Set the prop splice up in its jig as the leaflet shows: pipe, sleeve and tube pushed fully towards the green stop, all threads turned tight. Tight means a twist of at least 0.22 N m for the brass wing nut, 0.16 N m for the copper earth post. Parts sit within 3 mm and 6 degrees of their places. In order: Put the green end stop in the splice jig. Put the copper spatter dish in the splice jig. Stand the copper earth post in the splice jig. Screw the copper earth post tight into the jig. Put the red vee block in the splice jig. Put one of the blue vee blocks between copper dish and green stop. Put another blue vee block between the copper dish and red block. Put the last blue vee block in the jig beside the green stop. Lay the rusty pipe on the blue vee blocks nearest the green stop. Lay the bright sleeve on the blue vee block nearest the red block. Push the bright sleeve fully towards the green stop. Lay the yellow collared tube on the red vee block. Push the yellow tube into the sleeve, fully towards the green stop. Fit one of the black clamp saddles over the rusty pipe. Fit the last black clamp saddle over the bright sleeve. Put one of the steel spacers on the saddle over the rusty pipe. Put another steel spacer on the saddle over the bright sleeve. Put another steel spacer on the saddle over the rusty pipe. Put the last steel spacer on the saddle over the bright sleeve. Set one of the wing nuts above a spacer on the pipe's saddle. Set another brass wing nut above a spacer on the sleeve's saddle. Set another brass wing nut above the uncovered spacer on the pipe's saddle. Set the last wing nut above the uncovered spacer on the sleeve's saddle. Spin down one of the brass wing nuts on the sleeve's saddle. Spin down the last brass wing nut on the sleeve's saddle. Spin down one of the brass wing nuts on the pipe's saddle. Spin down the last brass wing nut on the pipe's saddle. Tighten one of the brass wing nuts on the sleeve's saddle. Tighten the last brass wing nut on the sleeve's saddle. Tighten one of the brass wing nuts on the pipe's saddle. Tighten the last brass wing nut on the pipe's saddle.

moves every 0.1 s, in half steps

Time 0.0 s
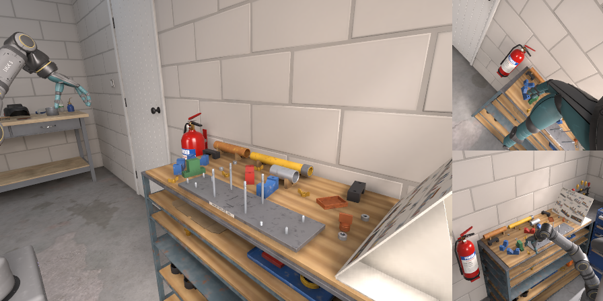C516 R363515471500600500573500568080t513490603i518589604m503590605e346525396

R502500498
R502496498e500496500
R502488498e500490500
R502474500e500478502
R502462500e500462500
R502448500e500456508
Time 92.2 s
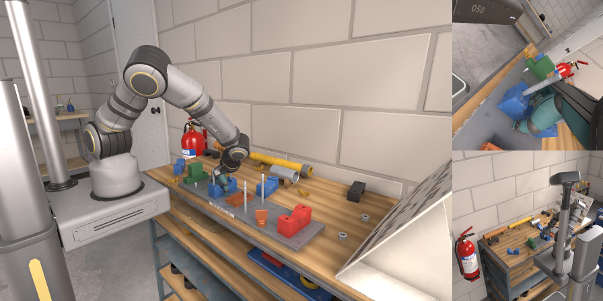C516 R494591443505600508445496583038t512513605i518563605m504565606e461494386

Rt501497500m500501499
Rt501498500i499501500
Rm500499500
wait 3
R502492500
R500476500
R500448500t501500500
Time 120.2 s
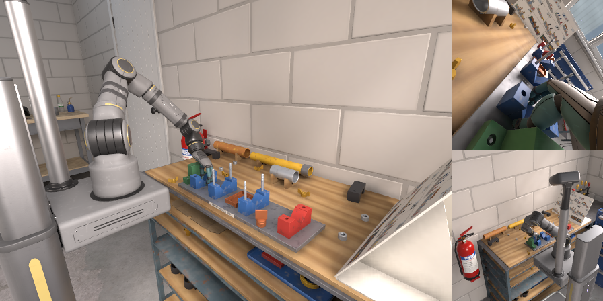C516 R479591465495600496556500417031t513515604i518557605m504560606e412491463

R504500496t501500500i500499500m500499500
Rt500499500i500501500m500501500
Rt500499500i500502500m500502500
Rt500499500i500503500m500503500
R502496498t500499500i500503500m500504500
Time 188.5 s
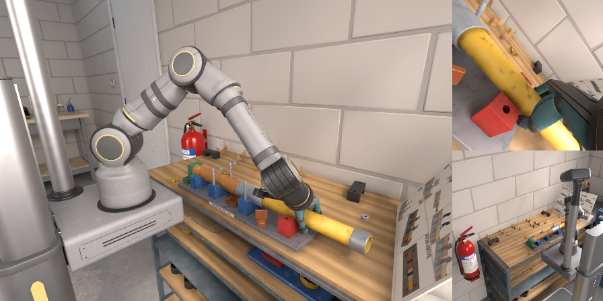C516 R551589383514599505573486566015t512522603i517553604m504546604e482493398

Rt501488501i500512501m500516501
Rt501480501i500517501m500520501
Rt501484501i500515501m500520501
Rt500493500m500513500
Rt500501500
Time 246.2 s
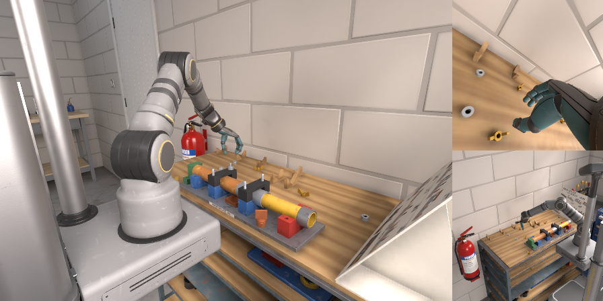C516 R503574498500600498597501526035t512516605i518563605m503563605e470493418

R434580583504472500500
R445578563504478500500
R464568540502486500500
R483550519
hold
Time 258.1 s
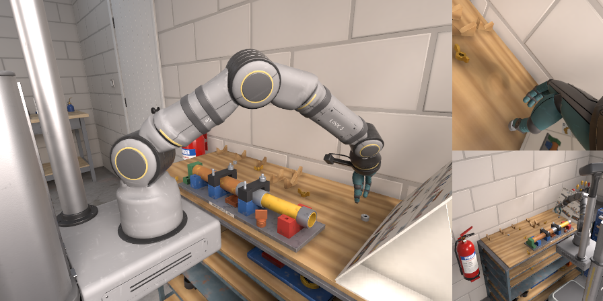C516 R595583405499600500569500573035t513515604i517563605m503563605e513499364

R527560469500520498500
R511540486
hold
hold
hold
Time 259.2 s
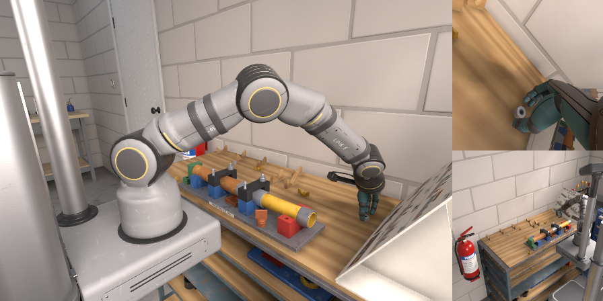C516 R598594402500600500573500569035t513515604i517563605m503563605e517505363

R500510500
hold
Rt500503500i500497500m500497500
Rt500505500i500495500m500495500
Rm500495500
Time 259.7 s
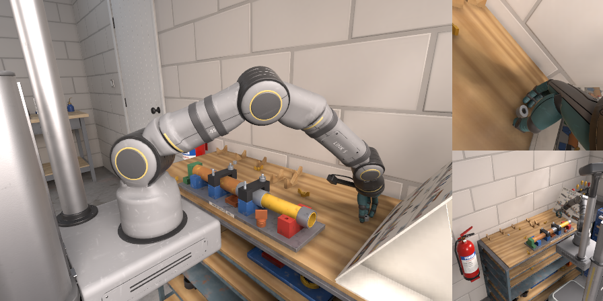C516 R598595402500600500573500569031t513517604i517561605m503561605e517506363

Rt500504500i500495500m500495500
Rt500504500i500495500m500495500
Ri500495500m500495500
Rt500504500i500495500m500495500
Rt500504500i500495500m500495500
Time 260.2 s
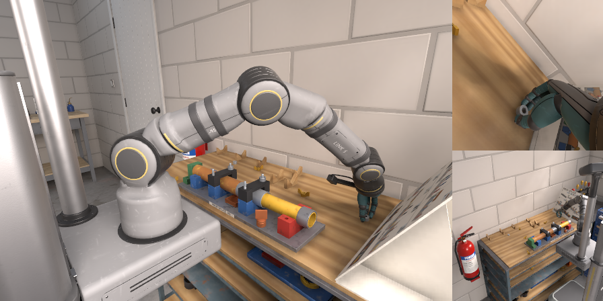C516 R598595402500600500573500569018t513522604i517553605m503553605e517506363

Rt500504500i500495500m500495500
Rt500499500i500499500m500495500
Rt500501500i500498500m500499500
Rt500507498i500495498m500499499
Rt501513496i500492497m500498498
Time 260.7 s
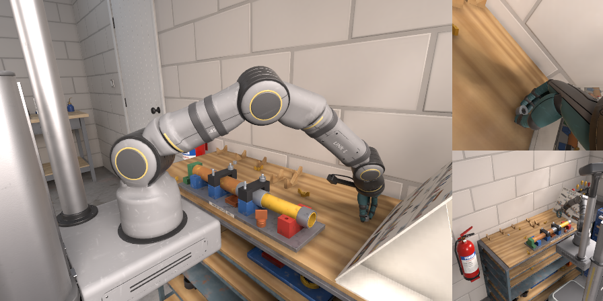C516 R598595402500600500573500569016t513522605i517552606m503550606e517506363

Rt501512497
R500498500m500497499
R500486500i499492498
R500474500
R500466500t501511497
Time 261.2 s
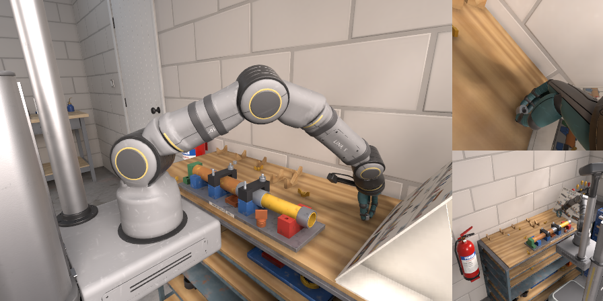C516 R598594402500600500573500569013t513524604i517551606m503549605e517505363

R498466500i500491497
R498474500t501512497m501497498
hold
hold
Ri499491497
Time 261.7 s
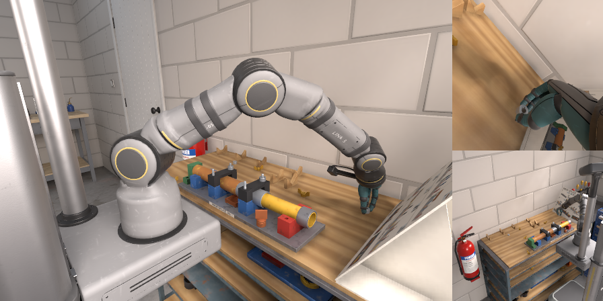C516 R597589402500600500573500569013t513524604i518551606m504549605e515503364

Rt501513497
Rt502513496
R498492506500502500500t502514496i499490497m500496499
R489480514500508500500
R477458527500514500500i499489496
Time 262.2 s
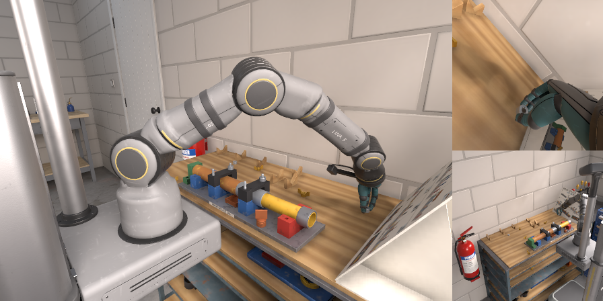C516 R597588403500600500574500568013t513525604i518551606m503549605e515501364

R462436542500522500500
R451416554500530500500
R443404563500536500500
R433404565498540500500
R421410564498544502500
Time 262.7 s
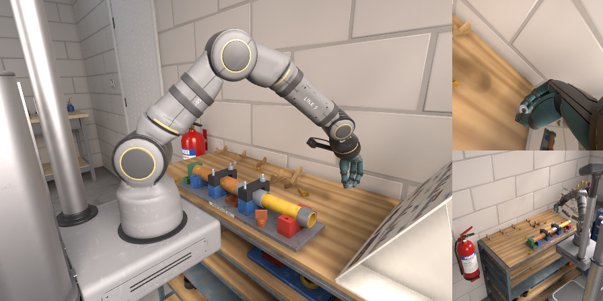C516 R587572413500600500586500551013t513525605i517551606m503549605e502486376

R405422560498548502500
R391438551500550500500
R378458542500552500500
R370476532500554500500e383466526
R367490528500554500500e396472507
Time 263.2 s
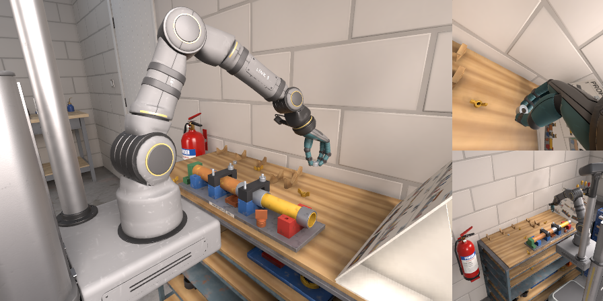C516 R564560424500600500598500518013t513525605i517551606m503549605e477475390

R365496524500554500500
R365500522498554500500
R367500522498554500500
R367500520498554500500
R367498522498552500500
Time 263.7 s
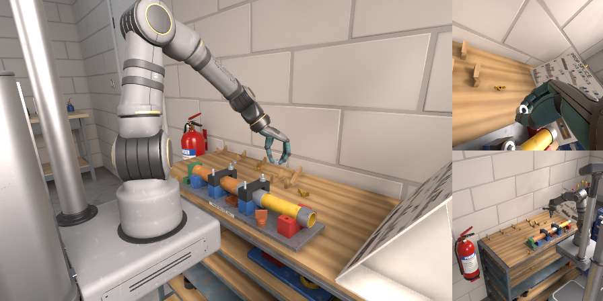C516 R536560429499600501598501480013t513525605i517551606m503549605e463471385

R365498522498552500500
R365498522496552500500
R365498522496554500500
R365498524496554500500
R367500524498552500500
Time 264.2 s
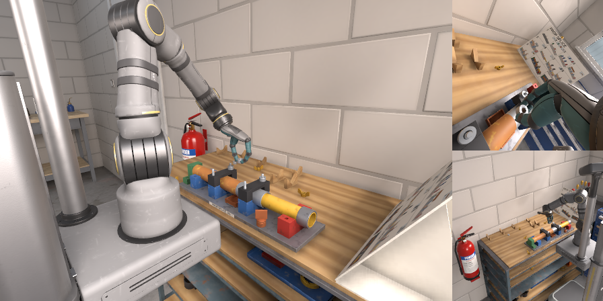C516 R508560434501600501584500445013t513525605i517551606m503549605e458471385

R373504522498548502500
R395514517498540502500
R431526511498528502500
R466528504
R488520501
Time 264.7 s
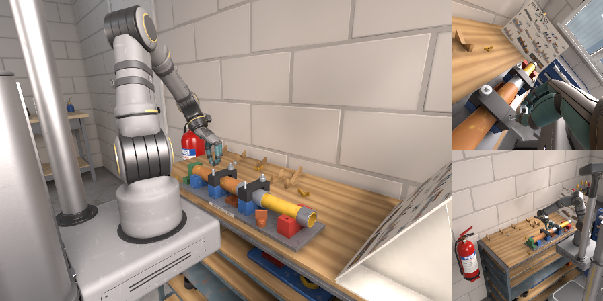C516 R489563437501600500567500426013t513525605i517551606m503549605e452473392

hold
hold
hold
R504502498502500500500t500514496m500497499
R506504496504500500500
R506506494
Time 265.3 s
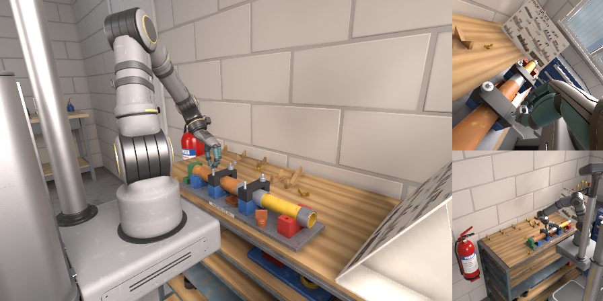C516 R489565437500600501567500425013t513525604i517551606m503549605e452473392

R504506496
R502508498
R502510500
R502510500
R502510500
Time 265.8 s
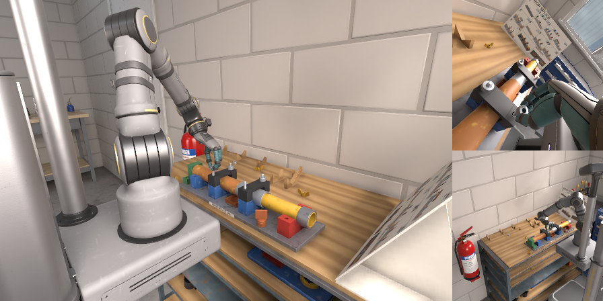C516 R489567437500600502567501425013t512525604i517551606m503549605e452474393

hold
hold
R502500498
hold
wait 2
R502508500
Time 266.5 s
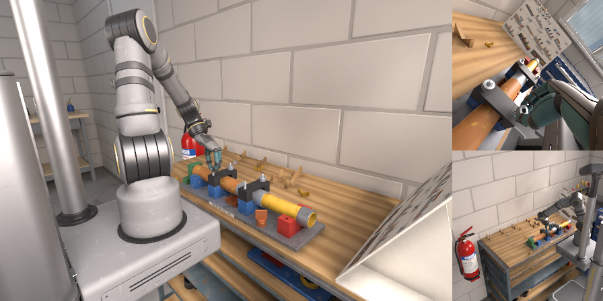C516 R489567437500600502567501425013t512525604i517551606m503549605e452474393

R502518500
R502524500498500502500
R502524500
R502518500
R502510500500500500500t502514496
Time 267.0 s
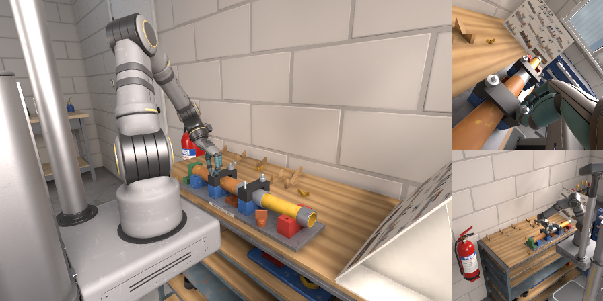C516 R489572437500600501567501425013t512525604i517551606m503549605e451475396

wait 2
Rt502511497i500492498m500497499
Rt501504499i500497499m500499499
Rt500499500i500501500m500501500
Rt500499500m500502500
Rt500499500i500503500m500503500
Rt500498500i500503500m500503500
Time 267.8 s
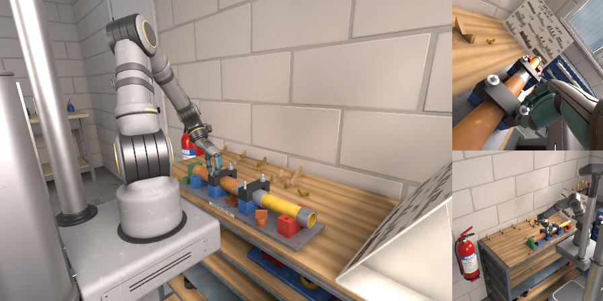C516 R489572437500600501566501425016t512522605i517551605m503550605e451475397

Rt500496500i500508500m500507500
Ri500509500
Rt500498499i500509500m500507500
Rt500501499
Rt500502500i500500501m501504501
